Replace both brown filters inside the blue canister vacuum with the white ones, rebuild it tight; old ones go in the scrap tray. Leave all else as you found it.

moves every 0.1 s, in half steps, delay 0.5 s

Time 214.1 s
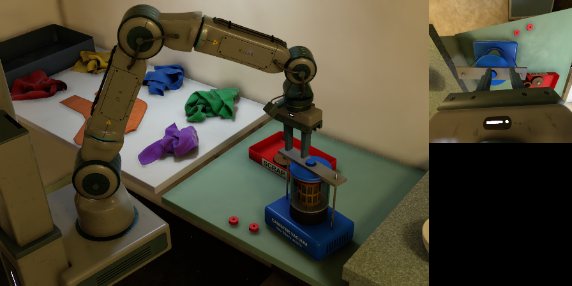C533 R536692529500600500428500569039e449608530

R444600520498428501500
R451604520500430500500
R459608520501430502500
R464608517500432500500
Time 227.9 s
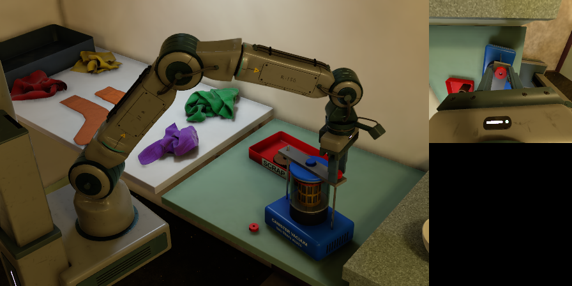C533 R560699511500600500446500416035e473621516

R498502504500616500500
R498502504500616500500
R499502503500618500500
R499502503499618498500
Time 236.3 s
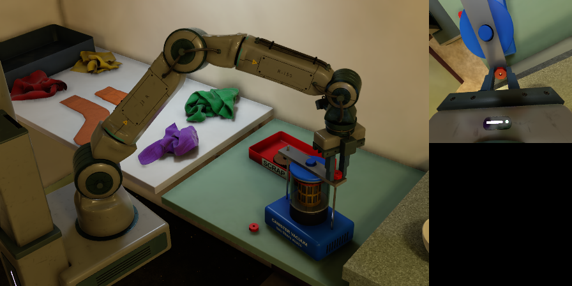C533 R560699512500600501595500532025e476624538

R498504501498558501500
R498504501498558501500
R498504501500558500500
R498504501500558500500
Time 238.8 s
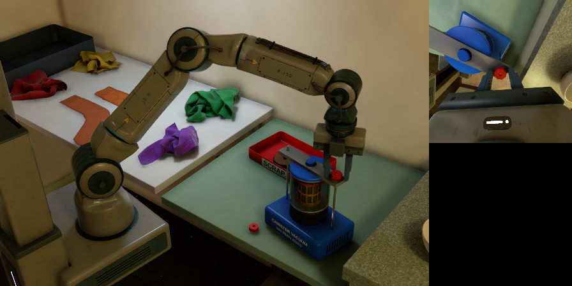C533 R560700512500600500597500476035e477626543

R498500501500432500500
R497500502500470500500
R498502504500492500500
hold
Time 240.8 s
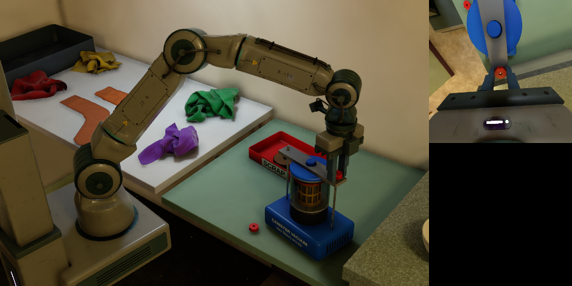C533 R560700511500600500581500558025e475624538

R499502503500566500500
R500502504500566500500
R500502504500566500500
R500502504500564500500
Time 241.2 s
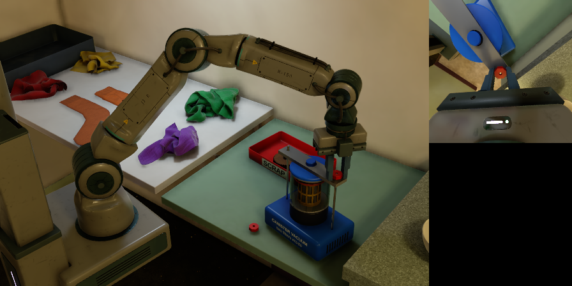C533 R560700511500600500600500509025e476625541

R499502503500490500500
hold
R498502501
hold
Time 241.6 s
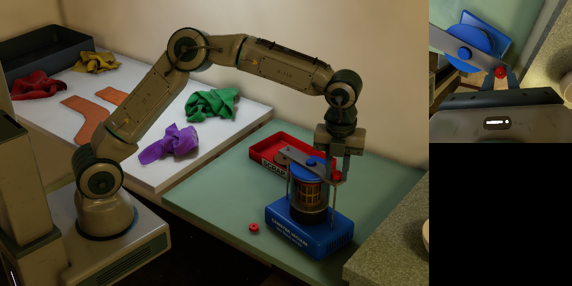C533 R560700511500600500593500463025e477627544

hold
R498502501500496500512
hold
hold
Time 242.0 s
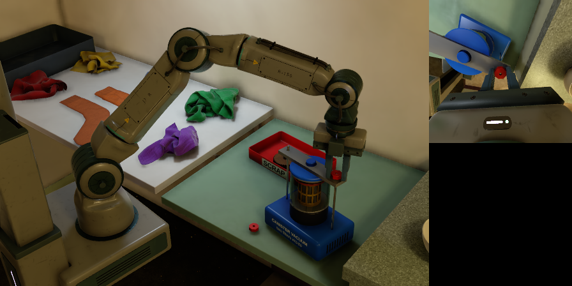C533 R560700511500600500592500461025e477627544

hold
hold
hold
hold
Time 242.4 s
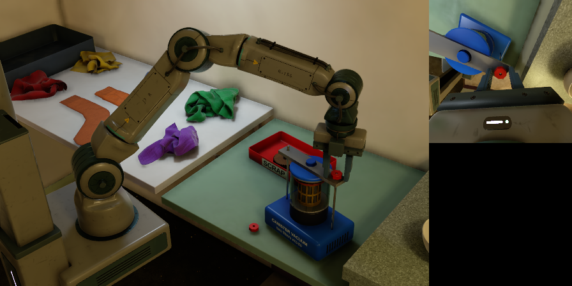C533 R560700511499600500593500462037e477627544

hold
R497500502
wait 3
R498494501
R497486502
R497478502
R497474502
R484474496500498500500
R465480488500490500500
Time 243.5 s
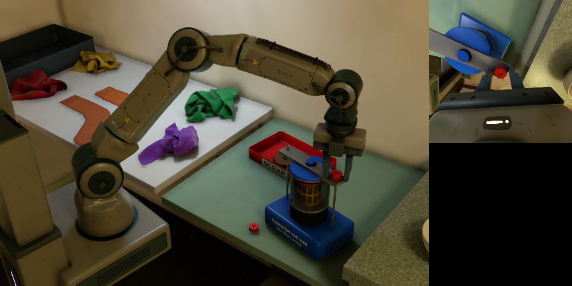C533 R560700511500600500593500463037e477627544

R439488483499468498500
R420500483499446498500
R410514487500428500500
R411524493501418502500
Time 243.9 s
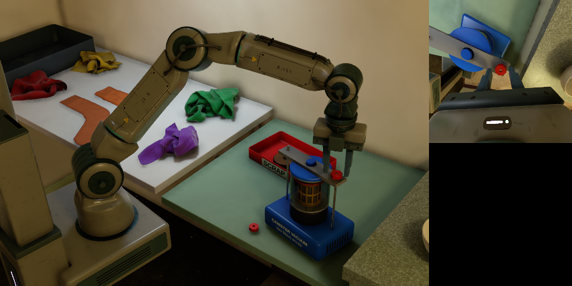C533 R560695511500600500593500463037e476626543

R416536504500412500500
R421544513500412500500
R426552521498412501500
R434558526498412501500
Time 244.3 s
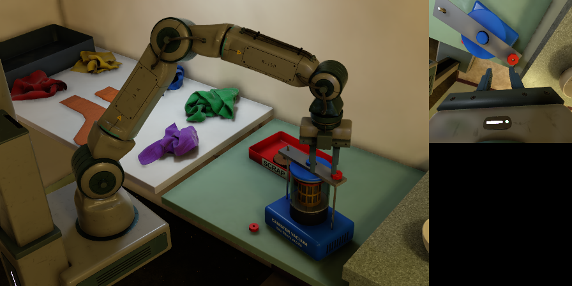C533 R549693508500600500599500483037e466618541

R441562534500410500500
R447566537500410500500
R457570540498412501500
R464572545498412501500
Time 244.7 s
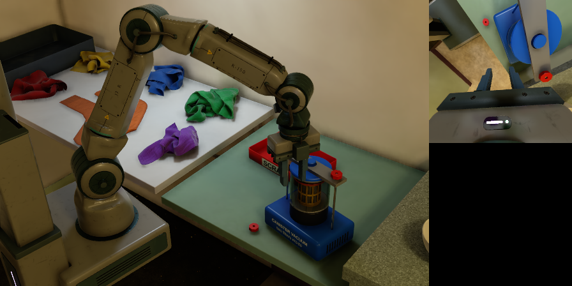C533 R531700508501600501591499542037e452609536

R470574546500412500500
R474576546500412500500
R481580546500412500500
R486582546500414500500
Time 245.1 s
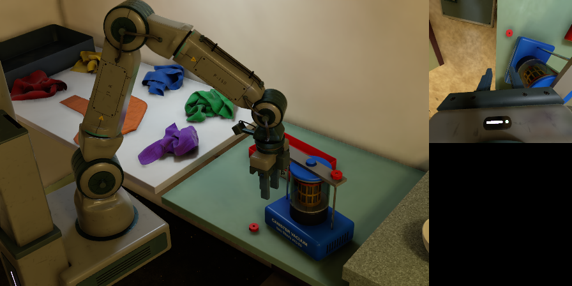C533 R519712514500600500547499588037e445606533

R492584540500432500500
R494580532500454500500
R497564518500476500500
R498544508
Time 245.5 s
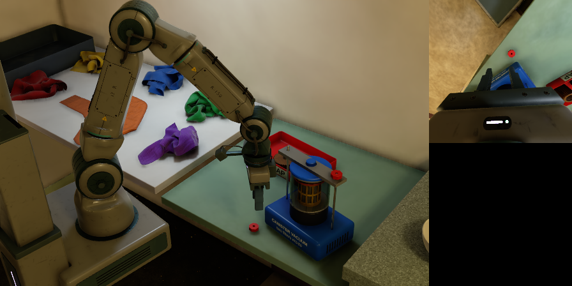C533 R513727523500600500486500599037e448607534

R499522503
R498508501
hold
hold
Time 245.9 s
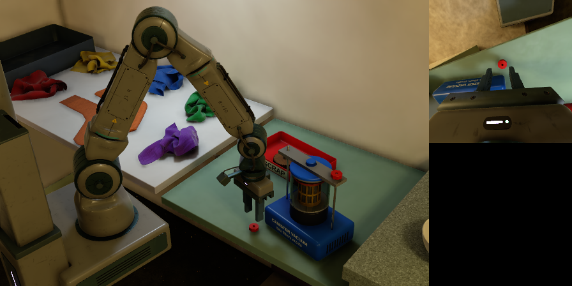C533 R511742530500600500443500582037e460613536

R499516503500504500500
R499528503500510500500
R499532503
R498526501
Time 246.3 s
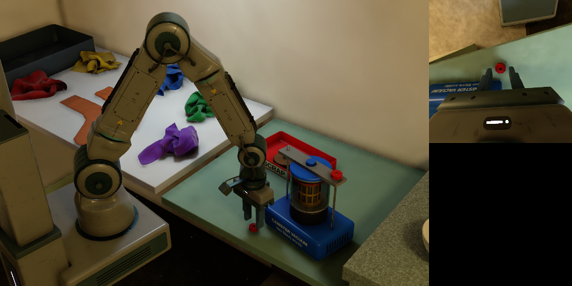C533 R511750532500600500438500578037e464616537

R498516501
hold
hold
R498500501500500500484
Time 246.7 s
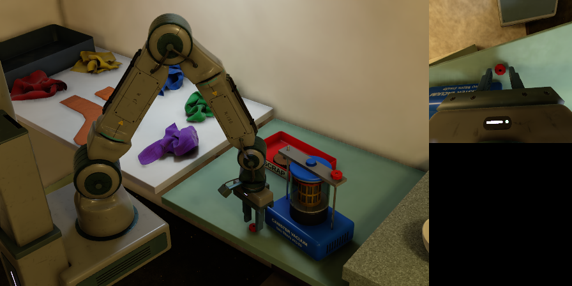C533 R511753532500600500440500580037e466617537

hold
hold
hold
hold
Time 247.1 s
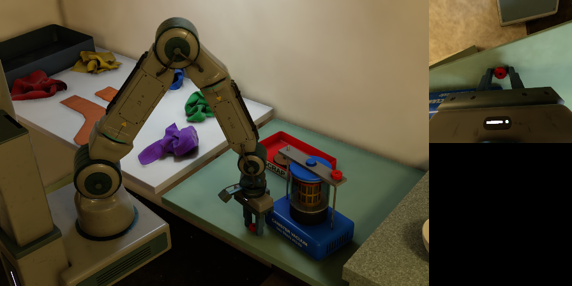C533 R511756532500600500441500581037e469619537

hold
R498482501500498500500
R497460499500492500500
R495436496500472500500
R496422493500448500500
R499416494499428498500
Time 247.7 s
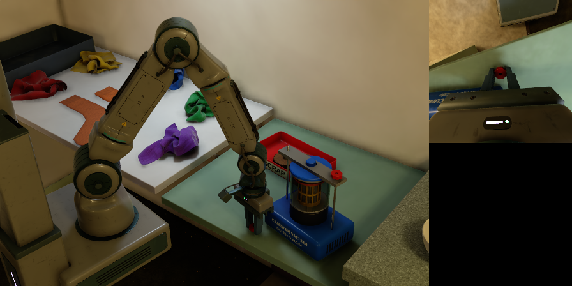C533 R511756532500600500441500581025e469619537

R499416494499418498500
R502418496498412501500
R506418499498412501500
R511420503498412501500
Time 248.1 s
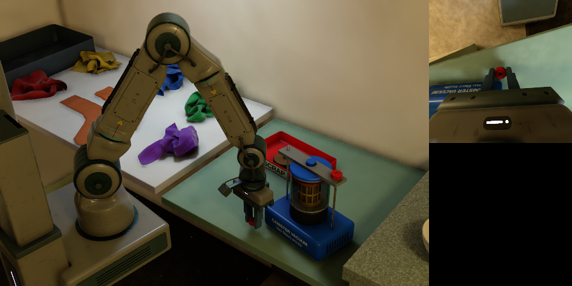C533 R511750531500600500438500578025e463615536

R513420506500412500500
R520422509500412500500
R523424512500412500500
R529426517500412500500
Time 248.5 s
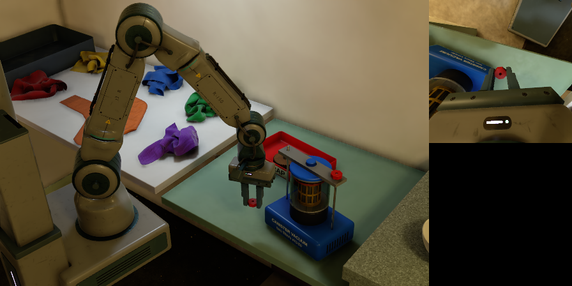C533 R511731530500600500404500529025e449607530

R535430523500412500500
R544438530498412501500
R550448535498414501500
R555460541500422500500
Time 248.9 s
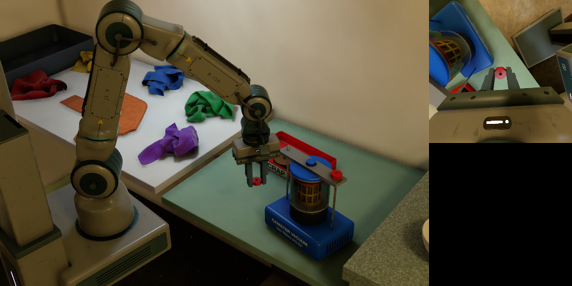C533 R513716530500600500403500475025e441604527

R556470543502436499500
R548486536502460499500
R533500527500482500500
R515512514
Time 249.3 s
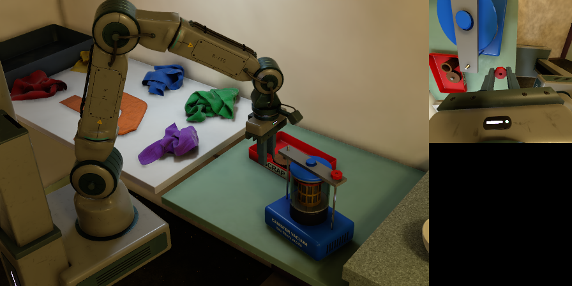C533 R521699534500600500443500418025e440604527

R504518507499498498500
R498516501
hold
hold
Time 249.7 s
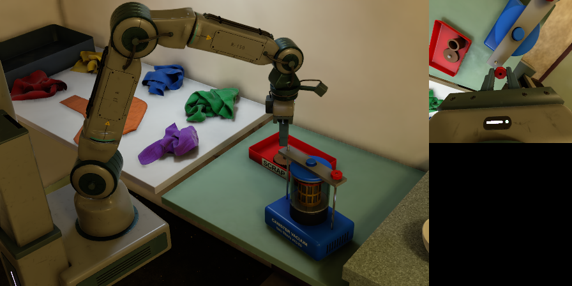C533 R533692542500600500485500401025e449607528

hold
R499504503
R499508503
R499510503
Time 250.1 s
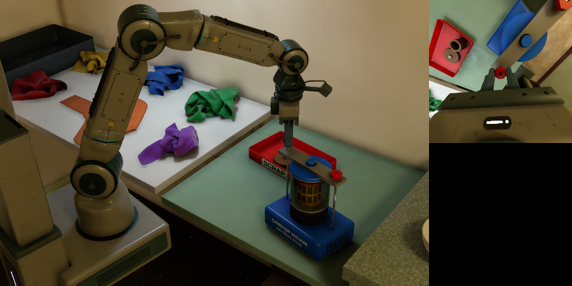C533 R535695544500600500488500401025e452608528

R498510501
R498510501
R498512501
R498512501
R498514501
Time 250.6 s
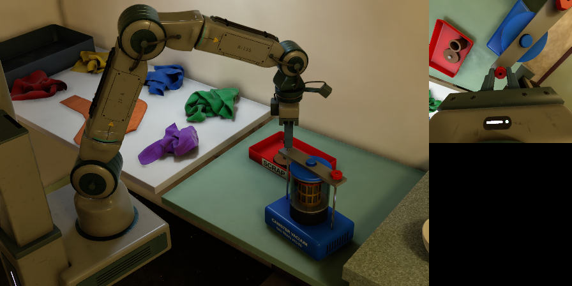C533 R535695544500600500488500401025e452608528

R499510503
hold
hold
hold
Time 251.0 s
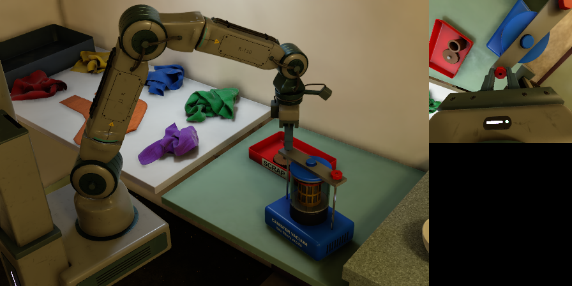C533 R535697544500600500488500401025e452609528

hold
hold
hold
hold
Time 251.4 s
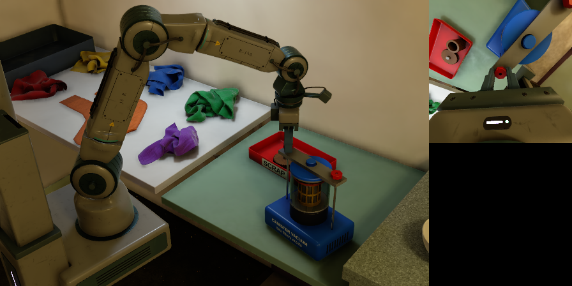C533 R535699544500600500488500401025e453609528

hold
R501502502500504500505
R501502502500514500500
R501502502500550500500
R501502502501588497500
R501502502501608497500
R501500502499612498500
R501500502500614500500
R501500502500614500500
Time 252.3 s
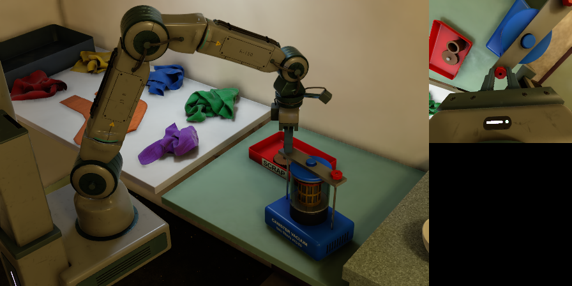C533 R535699544499600500484500401025e453609528

R501500502499614498500
R501500502499614498500
R501500502500614500500
R501500502502612499500
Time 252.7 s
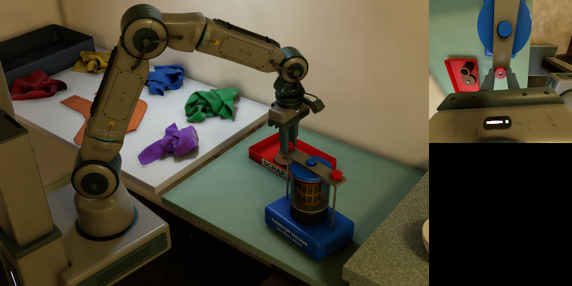C533 R535699544500600500425500434025e453609531

R501500502499612498500
R501500502499614498500
R501500502499614498500
R501500502499614498500
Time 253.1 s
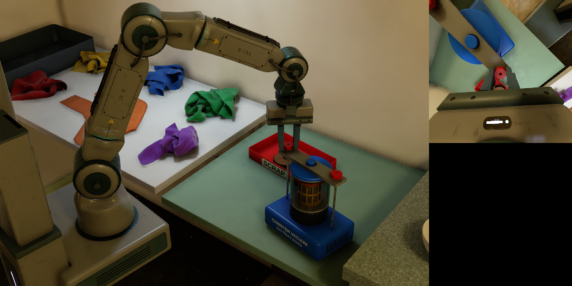C533 R535699544499600500400499509025e452609534

R501500502499614498500
R501500502499614498500
R501500502499614498500
R501500502499612498500
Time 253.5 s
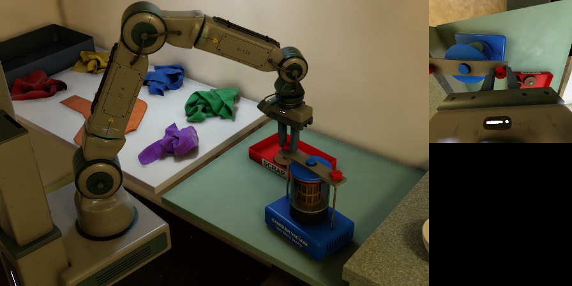C533 R535699544499600500437500577025e452609537

R501500502499612498500e507508524
R501500502499614498500
R501500502499614498500
R501500502499614498500
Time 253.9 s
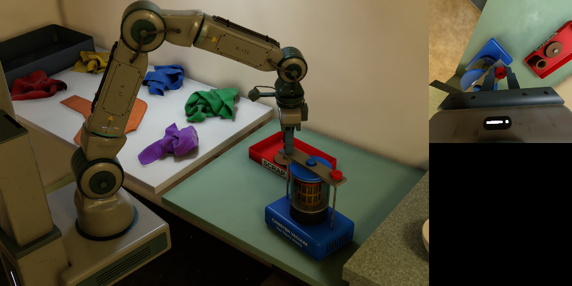C533 R535699544499600500512500599025e451609540

R501502502500614500500
R500502500500614500500
R500502500499612498500
R500502500499612498500
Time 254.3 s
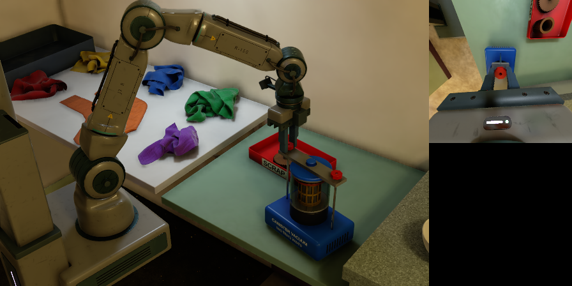C533 R535699544500600500573500568025e451610544

R500502500500614500500
R500502500500606500500
R501502502500568500500
R499502503500528500500
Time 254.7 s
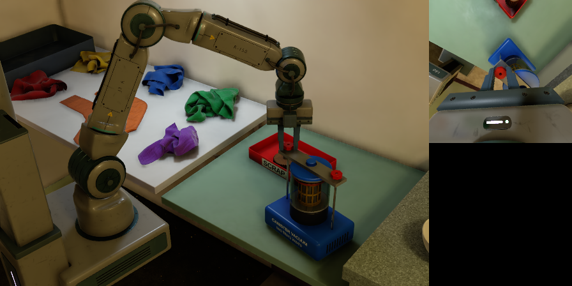C533 R535699544500600500599500484025e451611548

hold
hold
R498502501500496500510
R498502501500484500500
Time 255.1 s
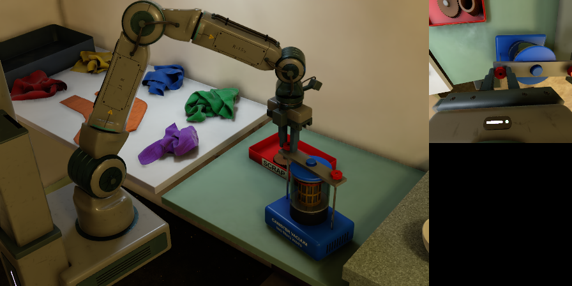C533 R535699544500600500559500419025e451612554

R498502501500448500500
R498500501500408500500
R498500501500386500500
R498500501500382500500
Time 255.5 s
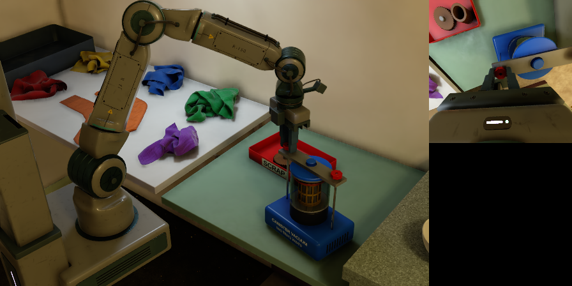C533 R535699544500600500548500412025e451613555

R497500502499384498500
R497500502499384498500
R499502503500382500500
R501502502500382500500
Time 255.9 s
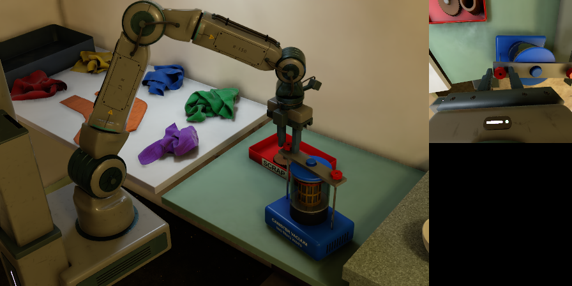C533 R535699544500600500568500426035e451612552

R498502501498382501500
R497500502498384501500
R498500501500384500500
R498500501500382500500
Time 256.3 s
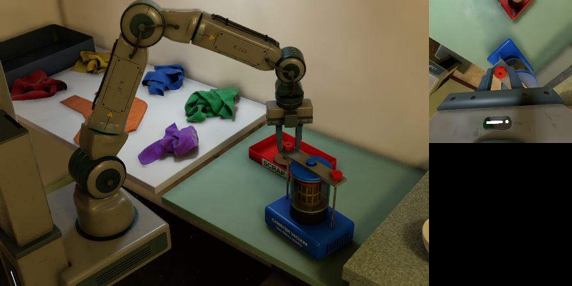C533 R535699544500600500600500501035e450610547

R498500501500382500500
R498502504500384500500
R498502501500384500500
R498502501500382500500
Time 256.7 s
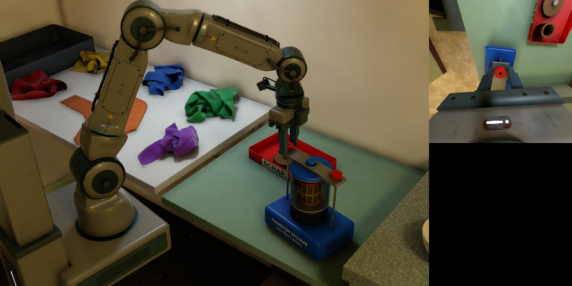C533 R535699544500600500566500575035e451610542

R498500501497382499500
R498502501497382499500
R497502502500382500500
R498502501500384500500
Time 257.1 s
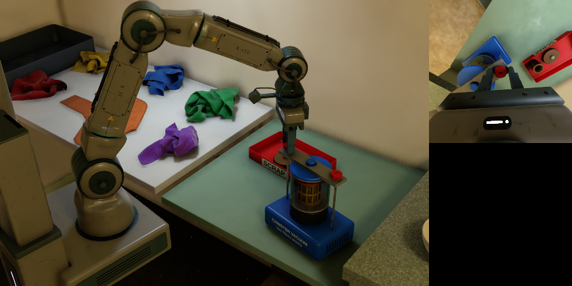C533 R535699544500600500489500599035e452609539

R498500501500384500500
R498500501500382500500
R498500501500382500500
R499502503498382501500
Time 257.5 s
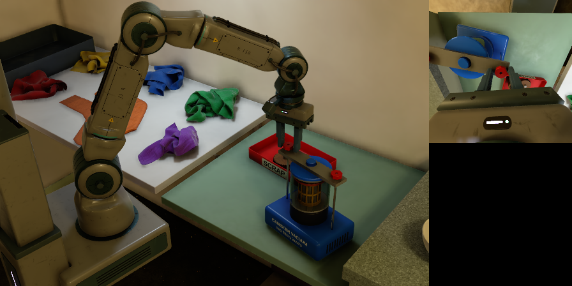C533 R535699544500600500413500549035e452609535

R498502504497382499500
R499502503500390500500
R498500501500428500500
R498502501500468500485
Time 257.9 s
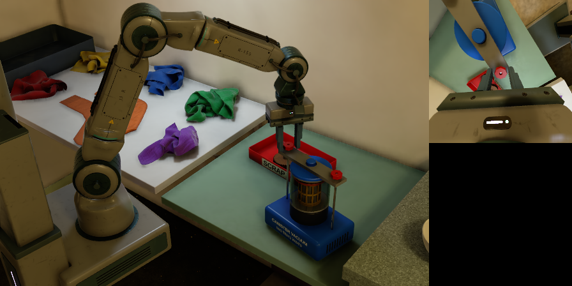C533 R535699544500600500402500479035e452609532

R497502502500496500500
R498502501500516500500
R498502501500556500500
R498502501502594499500
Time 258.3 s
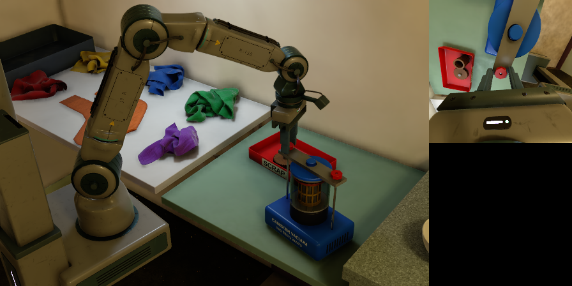C533 R535699544500600499451499413035e453609529

R498502501502614499500
R499502503500618500500
R499502503500618500500
R499502503500618500500
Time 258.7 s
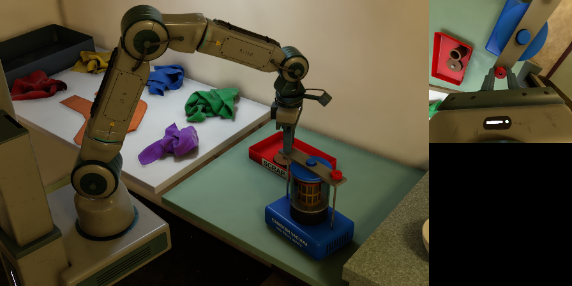C533 R535699544500600500470500404025e453609529

R499502503500618500500
R499502503500618500500
R499502503500616500500
R501502502500616500500
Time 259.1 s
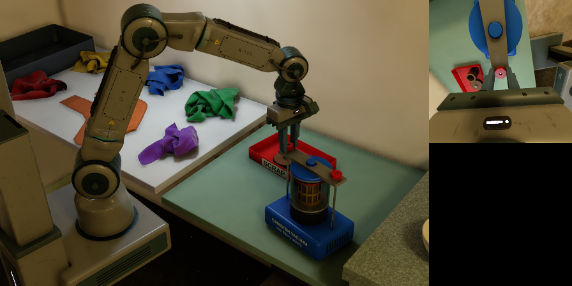C533 R535699544500600500413500451025e453609532

R501502502500618500500
R501502502499618498500
R501502502499618498500
R501502502499618498500
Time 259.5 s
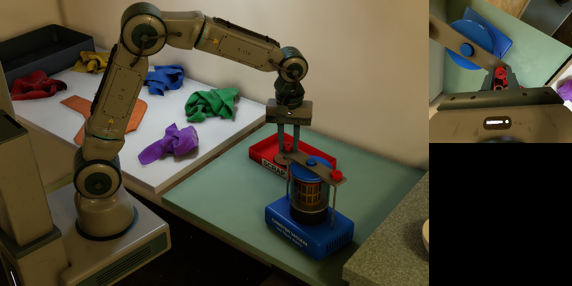C533 R535699544499600500405499533025e452609535

R501502502499618498500
R503502501499618498500
R503502501499618498500
R503502501499618498500
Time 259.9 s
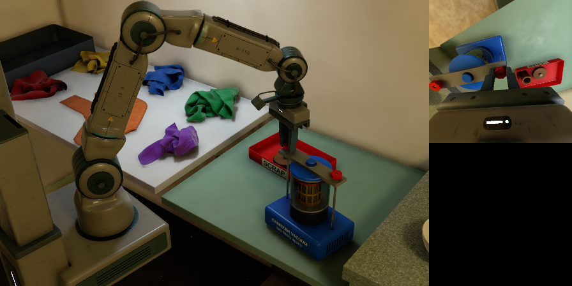C533 R535699544499600500460500592025e452609538

R503502501499618498500
R502502499499618498500
R500502500499618498500e509510530
R500502500499618498500
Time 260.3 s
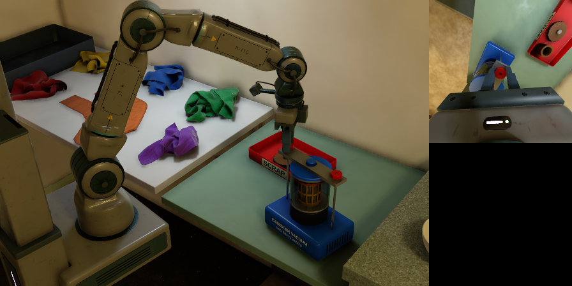C533 R535699544499600500542500591025e451609541

R500502500500616500500
R500502500500616500500
R500504500500618500500
R498504501500610500500
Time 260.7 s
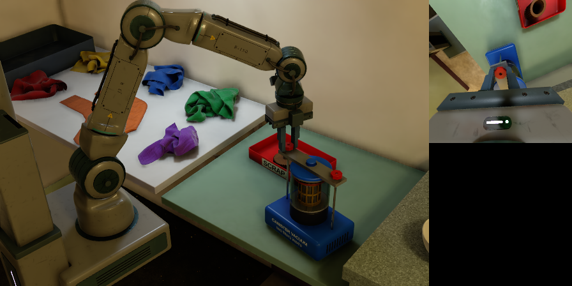C533 R535699544500600500596500529025e451610545

R498502501500572500500
hold
hold
hold
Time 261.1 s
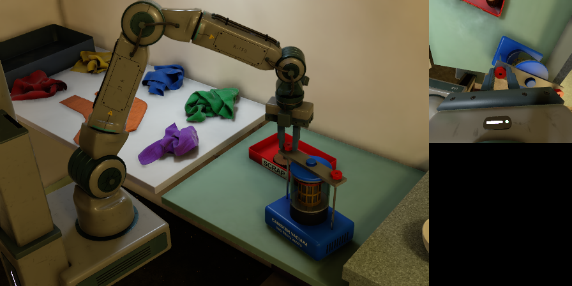C533 R535699544500600500586500449025e451611551

R498502501500496500510
R498502501500486500500
R498502501500448500500
R498502501500410500500
